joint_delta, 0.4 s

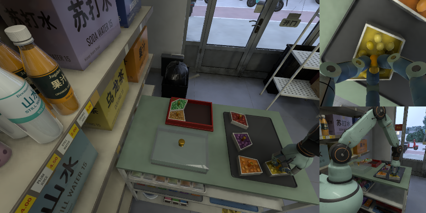R joints 32 36 107 6 32 -45, 393 -256 49, -2 1 -100, 99 14 -2, 8, tips 0 -11 147, 13 8 147, -9 5 146. Torso joints 294. Base. Camera 48 225 724, 65 12 -75, 19 -98 0

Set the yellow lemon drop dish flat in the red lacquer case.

R494453499492546502492t500506497i493495496m507496496
